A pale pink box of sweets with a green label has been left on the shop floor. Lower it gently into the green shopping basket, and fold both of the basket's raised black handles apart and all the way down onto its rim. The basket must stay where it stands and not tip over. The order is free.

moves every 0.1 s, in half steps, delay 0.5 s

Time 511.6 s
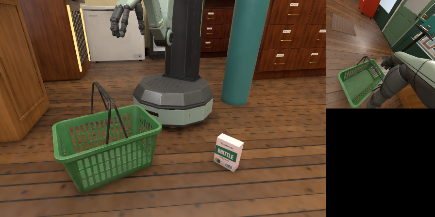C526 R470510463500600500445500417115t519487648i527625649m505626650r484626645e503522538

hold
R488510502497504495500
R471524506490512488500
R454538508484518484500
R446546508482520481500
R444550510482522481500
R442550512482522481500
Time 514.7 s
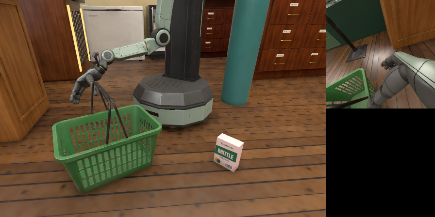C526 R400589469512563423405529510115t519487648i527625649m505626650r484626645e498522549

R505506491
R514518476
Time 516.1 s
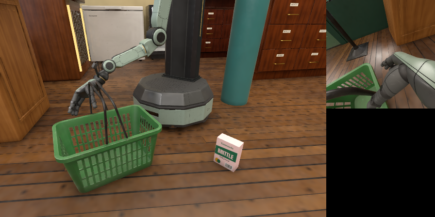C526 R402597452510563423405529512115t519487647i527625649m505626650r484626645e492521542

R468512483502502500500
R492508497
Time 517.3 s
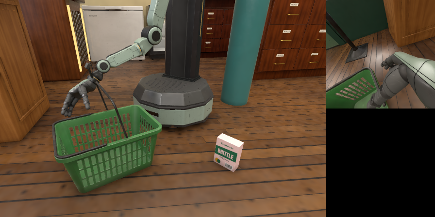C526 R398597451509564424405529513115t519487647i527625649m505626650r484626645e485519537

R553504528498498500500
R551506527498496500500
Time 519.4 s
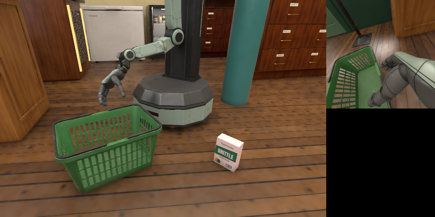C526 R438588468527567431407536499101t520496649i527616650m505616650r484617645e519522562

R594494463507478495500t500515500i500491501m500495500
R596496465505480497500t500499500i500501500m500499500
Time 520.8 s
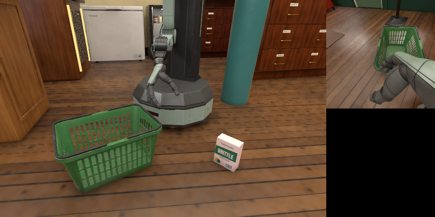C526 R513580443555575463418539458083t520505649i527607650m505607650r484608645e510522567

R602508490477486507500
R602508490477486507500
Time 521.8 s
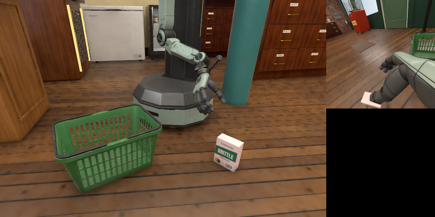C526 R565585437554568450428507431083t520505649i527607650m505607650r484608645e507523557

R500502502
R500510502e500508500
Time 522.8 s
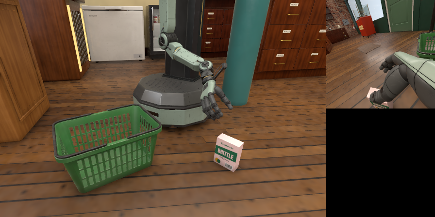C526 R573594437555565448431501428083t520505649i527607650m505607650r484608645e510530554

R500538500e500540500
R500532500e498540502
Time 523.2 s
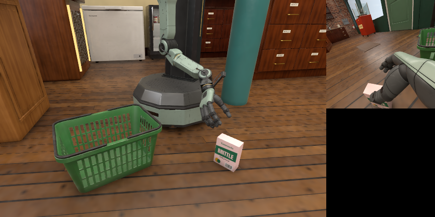C526 R573603437555565448431501428083t520505649i527607650m505607650r484608645e510537554

hold
hold
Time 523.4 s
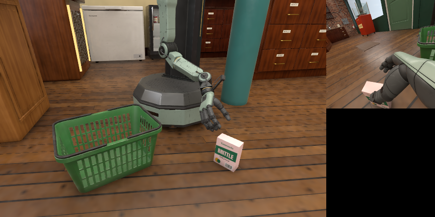C526 R573607437555565448431501428083t520505649i527607650m505607650r484608645e510541554

hold
hold
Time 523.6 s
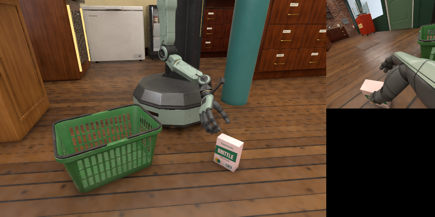C526 R573610437555565448431501428083t520505649i527607650m505607650r484608645e510546554

R507522491t500502500i500498500m500497500r500497500
R515542482i500499500m500499500
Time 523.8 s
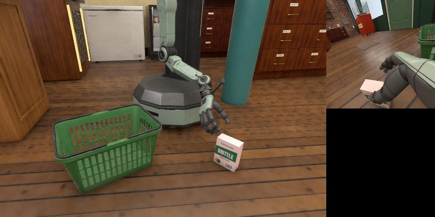C526 R573610437555565448431501428083t520505649i527607650m505607650r484608645e509548554

R522552477t500511500i500495500m500497500
R522556477500502502500t500501500i500499500m500499500
R521550481t500504500i500498500m500497500
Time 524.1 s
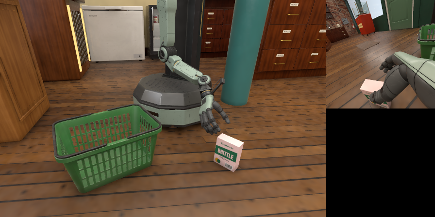C526 R573610437555565448431501428083t520505649i527607650m505607650r484608645e509548554

R518540484t500496500i500501500m500501500
R514534486m500501500
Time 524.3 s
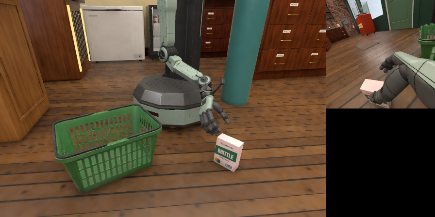C526 R573612436555565448431501428083t520505649i527607650m505607650r484607645e510548553

R512528488m500501500
R507516495
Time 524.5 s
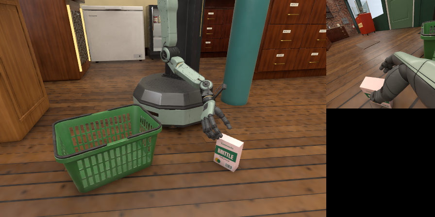C526 R576618434555565448431501428077t520509649i527605650m505605650r484606645e514547548

R502504498
hold
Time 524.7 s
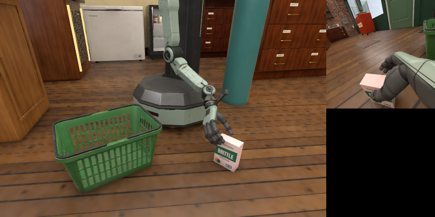C526 R578624431554565447430500428075t520510649i527604650m505604650r484605645e519547543

hold
Rm500498500r500498500
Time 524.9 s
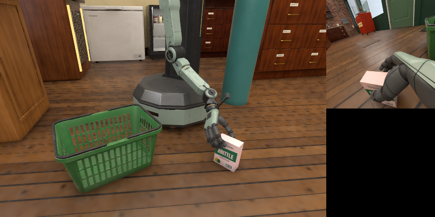C526 R580628430555565447430500428077t520509649i527604650m505605650r484605645e522546538

Rt500503500i500497500m500495500r500495500
Rm500495500r500495500
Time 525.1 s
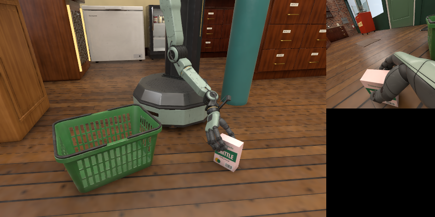C526 R581630429554565447430500428078t520508649i527605650m505605650r484605645e524545536

Ri500496500m500495500r500495500
Rt500503500i500496500m500495500r500495500
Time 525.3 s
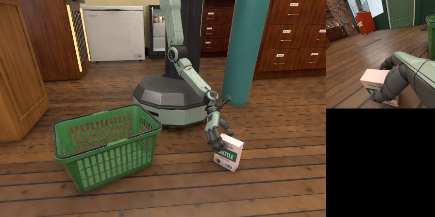C526 R581630429554565447430500428078t520508649i527605650m505605650r484605645e525545536

Ri500496500m500495500r500495500
Rt500503500i500496500m500495500r500495500
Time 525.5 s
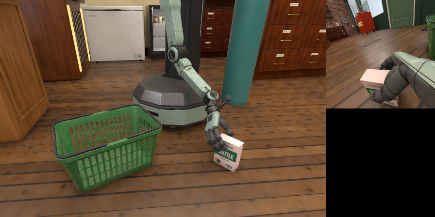C526 R581630429554565447430500428077t520508649i527605650m505604650r484604645e525545536

Rt500503500i500495500m500495500r500495500
Rt500504500i500495500m500495500r500495500
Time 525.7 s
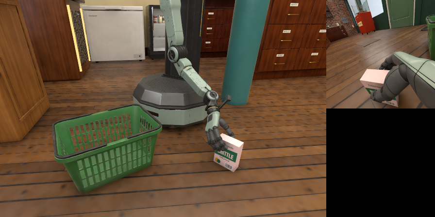C526 R581630429554565447430500428072t520510649i527602650m505600650r484601645e525545536

Ri500495500m500495500r500495500
Rt500504500i500494500m500495500r500495500
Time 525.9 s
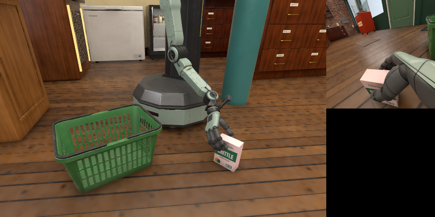C526 R581630429554565447430500428067t520512649i527599650m505597650r484597645e525545536

Rt500505500i500494500m500499500r500495500
Rt500505500i500494500m500501500r500495500
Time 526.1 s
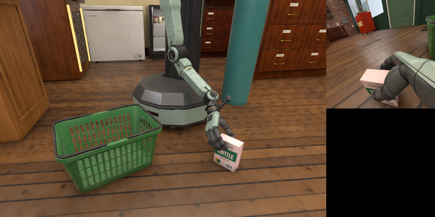C526 R581630429554565447430500428063t520513649i527597650m505594650r484594645e525545536

Rt500505500i500494500r499500500
Rt500501500i500493500r500501500
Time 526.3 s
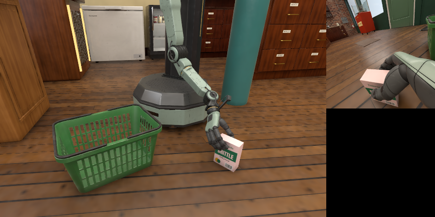C526 R580630429554565447430500428056t520516649i527593650m505590650r484590645e525545536

Rt500506499i500496499m500497499r500498500
Rt500513498i500494498m500496499r500498499
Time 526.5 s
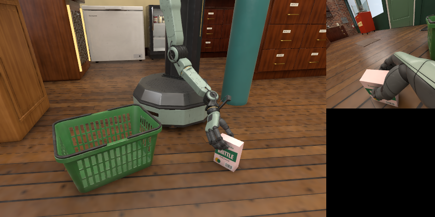C526 R580630429554565447430500428051t520518649i527589650m505588650r484587646e525545536

Rt501518497i500492498m500495499r500497499
R500496500i500491498
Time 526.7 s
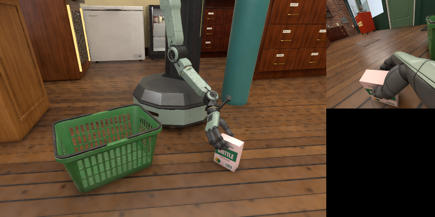C526 R580630429554565447430500428049t520520649i527586650m505589650r484586646e525545536

R498482500498504500500t501517497i500489498m500495499r500498500
R496460499498510500500
R486438500498514500500
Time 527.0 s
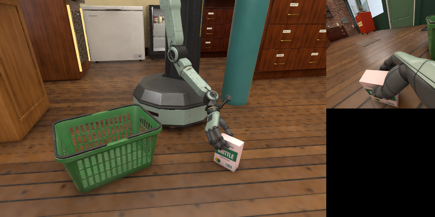C526 R580630429554565447430500428048t520519649i527585651m505589650r484587646e524545536

R474420500498516500500r500497499
R462412499498520500500
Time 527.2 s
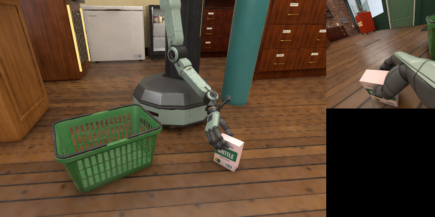C526 R581630429554565447430500428045t520522649i527585650m505587649r484587645e525545536

R452410497496522499500
R442414494496520499500
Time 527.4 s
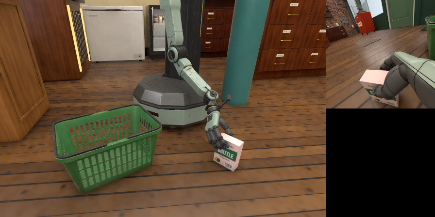C526 R580628429554565446429500429045t520522649i527585650m505586649r484587645e524545537

R434418493498520498500
R428422494498522500500
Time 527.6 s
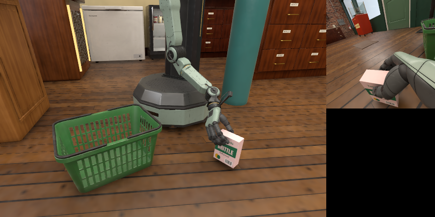C526 R578620429550565442425499434044t520522649i527585650m505586649r483587646e520546542

R426424493498522500500
R423430491498520500500
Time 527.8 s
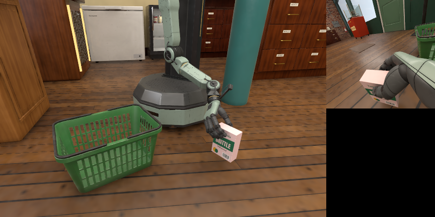C526 R574612429546565439421499439044t520522649i527585650m505586649r483586645e518547544

R417434490498520500500
R414438492498518500500
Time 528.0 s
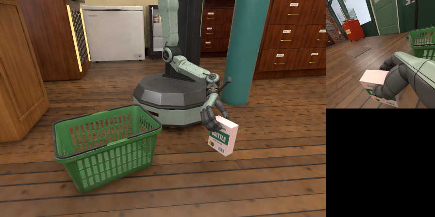C526 R566600428540564435415499447044t520522649i527585650m505586649r483586645e513547549

R412440491498518500500
R408446491500518500500
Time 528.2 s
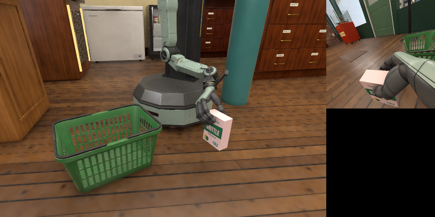C526 R560594427536564432412499452044t520522649i527585650m505586649r483586645e512548550

R406450491500518500500
R404452492500518500500
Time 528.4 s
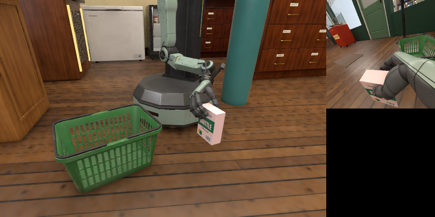C526 R551586426532564430409500459044t520522649i527585650m505586649r483586645e511548552

R404456492500516500500
R402460490500516500500
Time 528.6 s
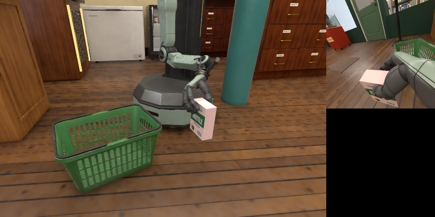C526 R539578425526564427406500466044t520522649i527585650m505586649r483586645e509548555

R400464490500516500500
R400468492500514500500
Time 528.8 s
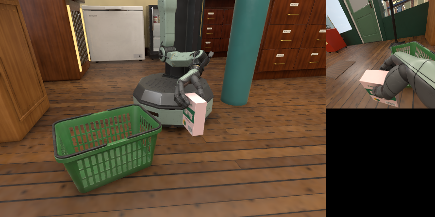C526 R532573425523564427404501471044t520522649i527585650m505586649r483586645e509548555

R398472493500512500500
R396476493500512500500
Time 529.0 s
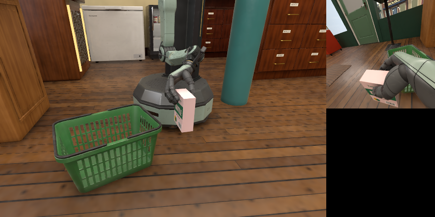C526 R521568424518564426403501477044t520522649i527585650m505586649r483586645e509548555

R396480493500514500500
R396482491500512502500
